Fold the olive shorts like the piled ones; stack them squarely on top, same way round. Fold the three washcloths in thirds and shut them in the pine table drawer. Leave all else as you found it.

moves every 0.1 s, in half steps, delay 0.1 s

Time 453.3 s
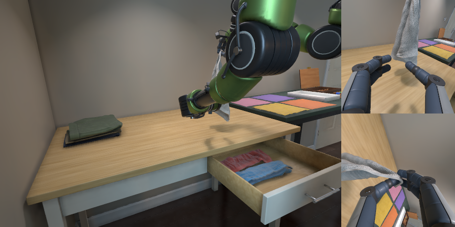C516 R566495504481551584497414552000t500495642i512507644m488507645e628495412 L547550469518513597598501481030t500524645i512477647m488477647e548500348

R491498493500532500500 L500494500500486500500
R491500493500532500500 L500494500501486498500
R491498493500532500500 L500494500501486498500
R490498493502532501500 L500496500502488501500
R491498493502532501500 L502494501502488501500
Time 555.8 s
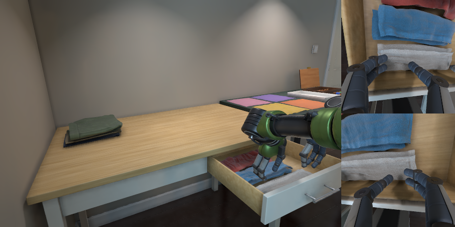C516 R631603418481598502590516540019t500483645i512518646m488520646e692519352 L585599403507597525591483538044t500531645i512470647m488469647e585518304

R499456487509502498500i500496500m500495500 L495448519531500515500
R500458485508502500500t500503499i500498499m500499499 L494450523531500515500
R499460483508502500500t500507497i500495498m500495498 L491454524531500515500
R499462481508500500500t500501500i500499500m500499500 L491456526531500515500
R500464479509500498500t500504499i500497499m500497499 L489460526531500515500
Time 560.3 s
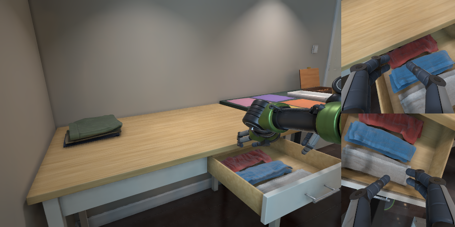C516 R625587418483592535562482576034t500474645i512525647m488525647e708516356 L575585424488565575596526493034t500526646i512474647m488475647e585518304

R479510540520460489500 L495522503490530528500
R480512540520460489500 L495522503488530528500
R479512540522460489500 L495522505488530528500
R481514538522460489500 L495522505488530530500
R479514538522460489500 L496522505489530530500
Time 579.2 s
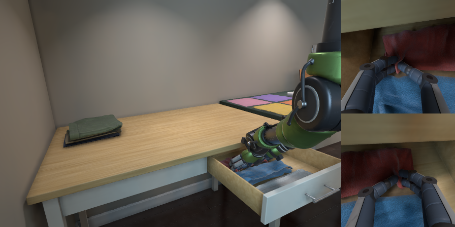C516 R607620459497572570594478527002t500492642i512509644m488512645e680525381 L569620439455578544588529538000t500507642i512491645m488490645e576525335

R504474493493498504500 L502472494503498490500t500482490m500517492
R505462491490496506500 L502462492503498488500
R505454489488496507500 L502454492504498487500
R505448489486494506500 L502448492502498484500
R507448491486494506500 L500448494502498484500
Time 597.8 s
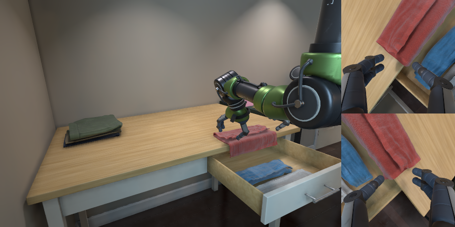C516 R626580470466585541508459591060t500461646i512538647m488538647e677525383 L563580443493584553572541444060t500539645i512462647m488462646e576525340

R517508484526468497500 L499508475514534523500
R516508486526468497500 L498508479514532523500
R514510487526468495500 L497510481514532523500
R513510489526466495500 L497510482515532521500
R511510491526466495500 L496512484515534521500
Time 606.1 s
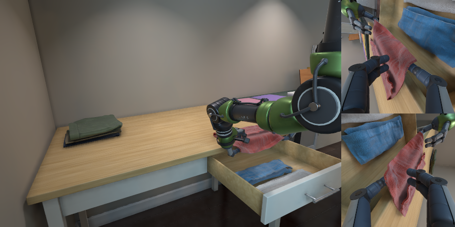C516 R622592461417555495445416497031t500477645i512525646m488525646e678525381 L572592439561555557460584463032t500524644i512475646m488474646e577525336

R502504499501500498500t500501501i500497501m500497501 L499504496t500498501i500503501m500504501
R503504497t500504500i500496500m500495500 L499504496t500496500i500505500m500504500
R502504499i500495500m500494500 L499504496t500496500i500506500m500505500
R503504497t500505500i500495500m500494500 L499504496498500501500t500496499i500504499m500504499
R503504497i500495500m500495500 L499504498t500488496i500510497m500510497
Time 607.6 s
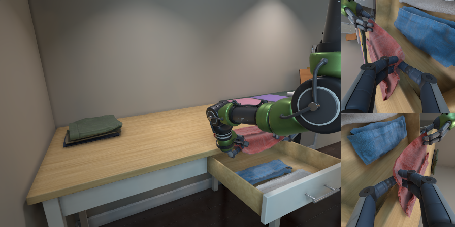C516 R624595461417556495444417497000t500494642i512507644m488507644e678525382 L571595438560556556459583461000t500507643i512493645m488492645e577525337

R502500501 Lt500480488i500517492m500517492
Ri500486493 Lt500479488
Rm500484492 L501500498
R501500498t500519489
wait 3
R500494500497502497500 L500496500498498499500
R500490500495504496500 L500490500496498499500
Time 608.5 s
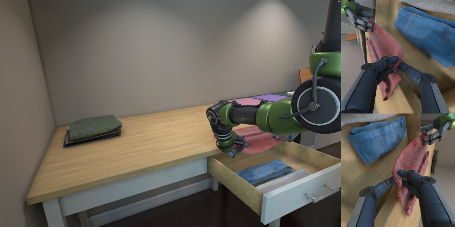C516 R624595461417556495444417497000t500494642i512507644m488507644e678525382 L571595438560556556459583461000t500507643i512493645m488492645e577525337

R499484504491506495500 L498484501492494498500
R499480504488508492500 L497478503488494497500
R498474506484510491500 L496472505483490493500
R498470508482510489500 L496468507479488492500
R495466509479512488500 L495464509476488491500
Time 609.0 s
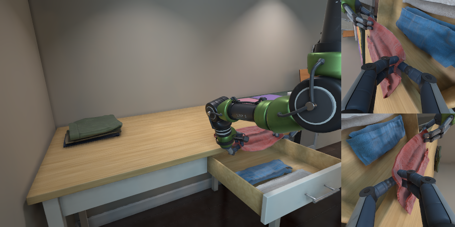C516 R624592462420559495440420507000t500494642i512507644m488507644e677525384 L570591438559559555464580453000t500507643i512493645m488492645e576525339

R495466511477512487500 L495464511475486493500
R494466513477514487500 L494462513473486492500
R494466515477514487500 L494464513474486491500
R494470513476518491500 L494468515476482489500
R494472515474524495500 L494472515479478486500
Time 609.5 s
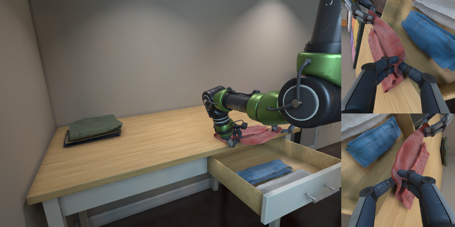C516 R623585464424565493436428524000t500494642i512506644m488507644e675525390 L569585441558565550474572436000t500507643i512493645m488492645e574525345

R496478513475530499500 L494476515482472484500
R496480515475532501500 L494480515485468481500
R496484515477534502500 L492482514486466482500
R494486515476536504500 L492484514487464480500
R493488517476536504500 L492486514487464480500
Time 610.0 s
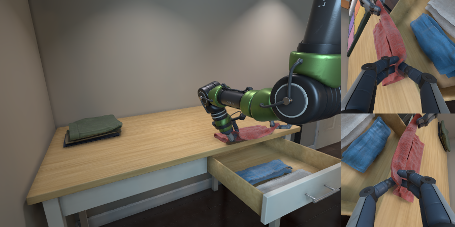C516 R621582468423564498443434549000t500494642i512506644m488507644e675524394 L567581444554564554496567426000t500507643i512493645m488492645e572525348

R493488517476536504500 L491488516487464480500
R493490519478536504500t500518490 L493490517487464480500
R493492517478536504500 L491492518486464482500i500516492
R493492517476536504500 L491492518486464482500
R493494517474534503500 L491492516485466481500
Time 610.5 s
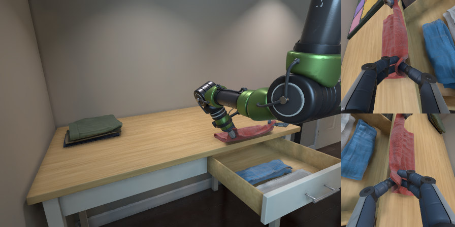C516 R620580472422562507460442571000t500494642i512506644m488507644e674524396 L565579448548563561523558422000t500507643i512494645m488492645e571524350

R493494517472532503500 L492494514483468479500
R494496515470528502500 L494496515480470476500
R494496513466526501500 L494498513478472475500
R494498513465526500500 L494498513476474475500
R496498513465526500500 L492498512476476475500
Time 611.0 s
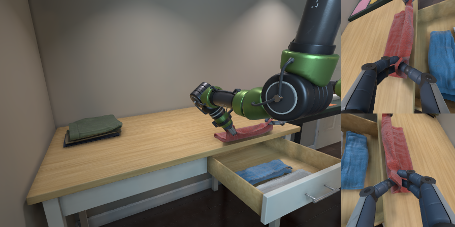C516 R618580475423563510476458587000t500494642i512506644m488507644e674523401 L564579451545564562547542422000t500506643i512494645m488492645e569524354

R496498513465526500500 L492498512477476473500
R496498513466524501500 L492498512477476473500i500516492
R497500512465524500500 L495500511477474473500
R497502512465524500500 L495500511478474475500
R497502512465526500500 L495502511478474475500
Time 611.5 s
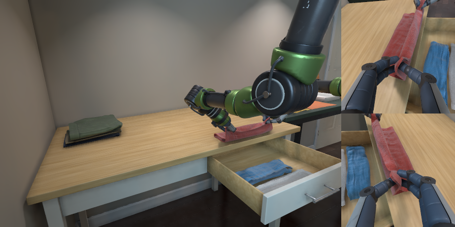C516 R617580478425565507492480598000t500494642i512506644m488507644e673522408 L563579454547565560565520427000t500506643i512494645m488492645e565522359

R497502512466526501500 L493502510478474475500
R497500512466526501500 L493502510476476475500
R495502509466524501500 L493504509476476475500
R495502509465524499500 L495504509476476475500
R495504509465524499500 L495504509476474475500
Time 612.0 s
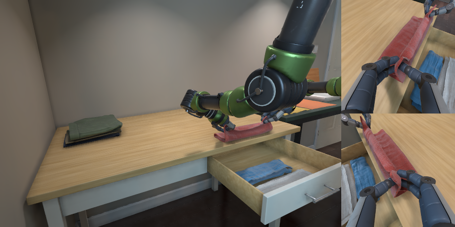C516 R617580480425566505509503600000t500494642i512506644m488507644e673520413 L562580456548567557578497437000t500506643i512494645m488492645e562521363

R497504510464524496500 L495504509473474476500
R497504510466524497500 L496504507473476476500
R498504508464524496500i500486494 L496504507473476478500
R498504506464524494500 L496504507473476478500
R498504508464524494500 L496506507471476477500
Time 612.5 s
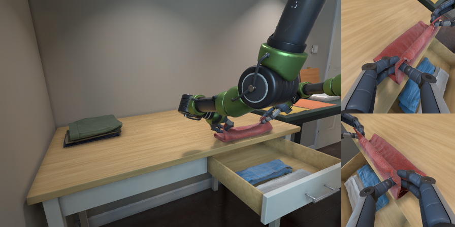C516 R616582482427569500525526593000t500494642i512506644m488507644e672518418 L561581458550569553585474454000t500506643i512494645m488491645e560520366

R498504508464524494500 L496504507471478477500
R498504506464524494500 L496506505471478477500
R498504506464524494500 L496506505470476479500
R498506506466524495500m500484492 L496506505472476480500
R498506506466524495500 L496506505472476480500
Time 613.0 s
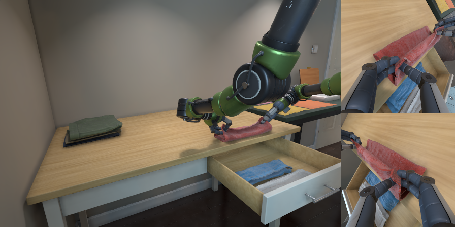C516 R615583483430571495540546580000t500494642i512505644m488506644e672517422 L560582460552571547585455474000t500506643i512494645m488491645e558518369

R498506506466524495500 L497508503473476478500
R498506506464524494500 L497508503471476477500
R498506506464524494500t500519489 L496506505471476477500
R498506506464524494500 L496506505471476477500
R499506504464522494500 L496508505473478478500
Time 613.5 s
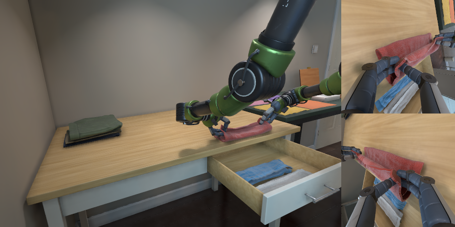C516 R615585485431572489553560559000t500494642i512505644m488506644e672515425 L559584461556572542580440497000t500506643i512494645m488491645e556517372

R499506504468520495500 L497506503474480480500
R499504502472518496500 L497506503478482483500
R499504502478516496500 L498504501483484487500
R499502502484512498500 L498502499486488490500
hold
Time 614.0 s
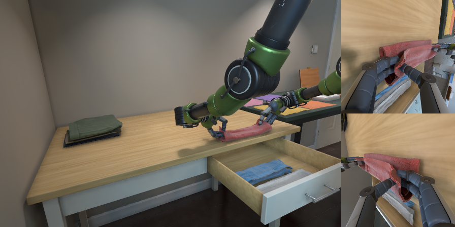C516 R615586486432571484561568541000t500494642i512505644m488506644e672514428 L559586462559571538571432516000t500506642i512494645m488491645e554516374

L501500498
R501498498498502499500
hold
hold
hold
hold
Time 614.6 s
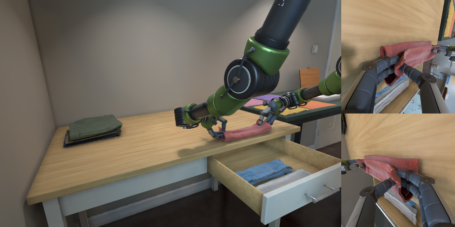C516 R615586486432571483562569538000t500494642i512505644m488506644e672514428 L559586462560571538570431518000t500506642i512494645m488491645e554516374

hold
R500498500t500517491i500488494m500486493 L500498500t500482490i500514493m500516493
Rt500507497i500496498m500494497 L499498502t500493496i500505497m500508497
R498496499t500495502i500505502m500504501 L501496502t500505502i500495501m500498501
R495494496t500489503i500510502m500509502 L504494501t500510503i500491502m500494501
R495492496t500487503i500512502m500511502 L506492500t500513503i500488502m500491501
R495492495i500509502 L506492500i500491501
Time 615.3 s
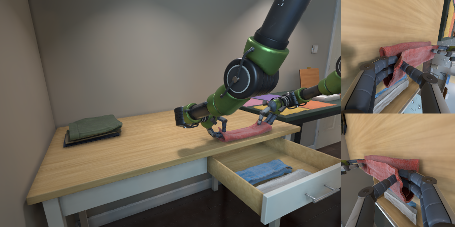C516 R614586486432571483562569538011t500486645i512513646m488513646e672514428 L559585462560571538570431518010t500514645i512487646m488487646e554516374

R497492495t500493501i500507501m500507501 L504492499t500507501i500493501m500493501
R499492496t500496500m500505500 L502492499i500496500
R502492499t500496500i500504500m500504500 L499492496t500504500i500496500m500495500
R506492500t500496500i500504500m500504500 L495492495
R510490501t500495500i500505500m500505500 L490490491t500505500i500495500m500495500
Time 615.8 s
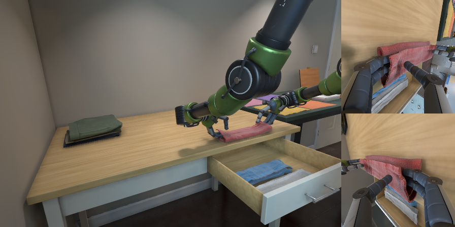C516 R614584486432571483562569538027t500477645i512521647m488521647e672514427 L560584462560571538570431518026t500522646i512479647m488479647e555516373

R514490502 L488490490t500503500i500497500
R518490503t500495500i500505500m500505500 L484490489t500505500i500494500m500494500
R522492504 L482492489t500503500i500497500m500497500
R523492506t500495500i500505500m500505500 L480490488t500506500i500494500m500494500
R523490506 L479490488t500503500i500497500m500497500
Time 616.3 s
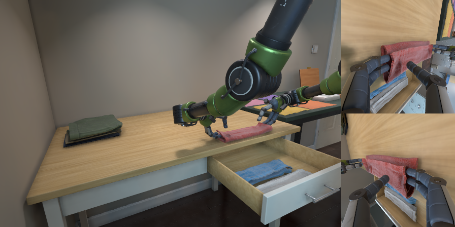C516 R617583487432571483562569538039t500471645i512528647m488527647e673514427 L557583461560571538570431518038t500528646i512473647m488473647e554516372

R523488506t500495500i500505500m500506500 L479488488t500506500i500494500m500494500
R523486506m500504500 L479488488
hold
L491494493
hold
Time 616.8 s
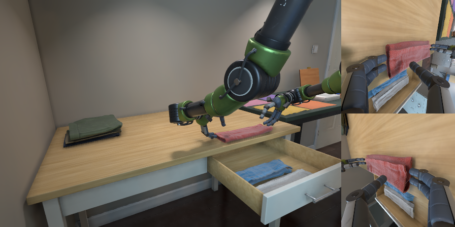C516 R621581488432571483562569538049t500466645i512532647m488532647e675514427 L553581459560571538570431518049t500534646i512467647m488468647e553517371

hold
hold
R501494498t500496500i500504500m500504500 L501494498t500504500i500496500m500496500
R502490499t500495500i500505500m500505500 L501490498499500502500t500505500i500495500m500495500
R501486496502500492500i500505500 L501486496496498507500
R499484496502500484500 L503484497490498514500
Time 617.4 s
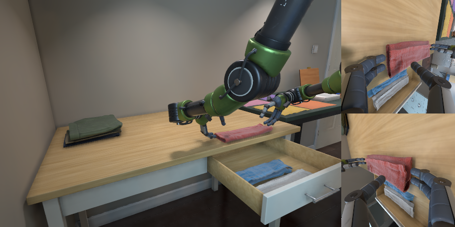C516 R621580488432572483562568538057t500462645i512536647m488536647e675515426 L553580459559572537571432519057t500538646i512464647m488464647e553517370

R494484492506502472500 L509484498485498523500
R488484490508502465500 L514484502480498528500
R480486488509504461500 L521486506478498533500
R475488487509504459500 L527490508476496535500
R469492483509504459500 L534492512478496535500
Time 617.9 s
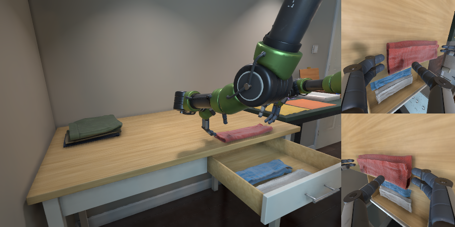C516 R619578487449585488576551540059t500462645i512537647m488537647e672518418 L555578459544585528582449527059t500539646i512463647m488463647e559519367

R466494480509504459500 L539496511478496535500
R464498480509504459500 L539498511478496535500
R465502478509504459500 L539504511478496535500
R468506481509502459500 L537508510478496535500
R470510481509502459500 L535510510478496535500
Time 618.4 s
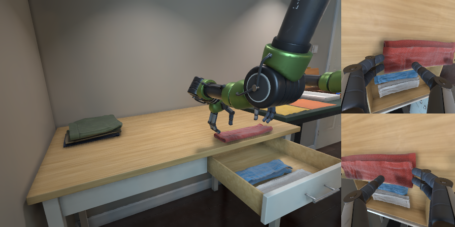C516 R613579484475597494588525540059t500462645i512537647m488537647e668520412 L562579461522597514590474535059t500539646i512463647m488463647e565520367

R475514485509504459500 L529514508476496535500
R479518488509504461500 L523518506478496533500
R484524491509502469500 L517524505482498526500
R490530493506502479500 L512530503489498518500
R493532494 L508532502
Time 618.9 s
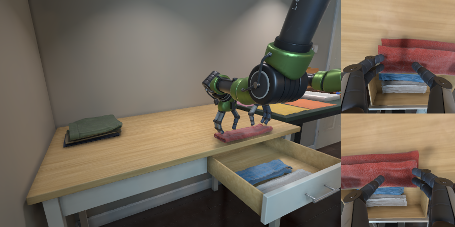C516 R609583482499600500592501539059t500462645i512537647m488537647e664520411 L566584463501600501592499539059t500539646i512463647m488463647e568519371

R497530497 L504532499496500505500
R499524498 L502524499
R501520498 L501518498
R501516498 L501514498
R501512498 L501512498
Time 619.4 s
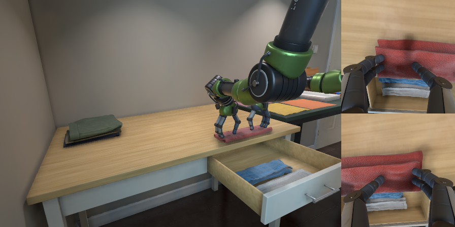C516 R609588482500600500592500539059t500462645i512538647m488537647e663520411 L566588463499600499592501539059t500539646i512463647m488463647e569519373

R501508498
Rm500501500
hold
Rt500499500
Lm500499500
hold
Ri500500499
Rm500501500 Lt500501499i500499499
Lt500500499i500500499
Rt500505500i500496500m500496500 Lt500495500i500504500m500504500
R499502498t500511499i500492500m500492500 L502502499t500489499i500508500m500508499
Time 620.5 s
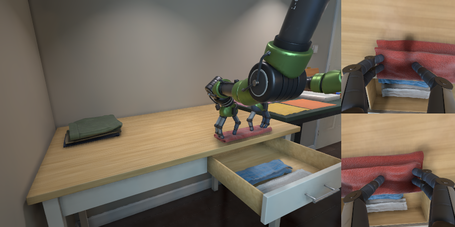C516 R609588482500600500592499539059t500461645i512538646m488537646e663520412 L566588463499600500592501539059t500539645i512462646m488462647e569519373

R497502495t500519496i500485498m500485498 L504502499t500481496i500515498m500515497
R495504495t500527492i500479496m500479495 Lt500472492i500521496m500521496
Rt500521494i500482497m500482496 L504504499i500518496m500518496
R495502495t500512497i500489498m500489498 L504502499t500490498i500511499m500510499
Rt500500501i500499501m500498501 L504500499t500499502i500504501m500504501
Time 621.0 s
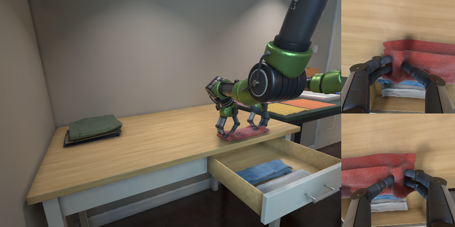C516 R608589481500600500592499539015t500486640i512518643m488518643e663520412 L567589463499600500592501539013t500513639i512483643m488482643e569519373

R497500495t500492504i500506503m500505503 L504500499t500502504i500500502m500500502
R497500495t500486505i500510503m500509503 L506500500t500505503i500498501m500498501
R495502495t500488505i500508503m500507503 Lt500509504i500494502m500495502
Rt500491503i500507502m500507502 L506502500t500511503i500492502m500493502
R497502497t500497501i500503501m500503501 L506502500t500508503i500495502m500495502
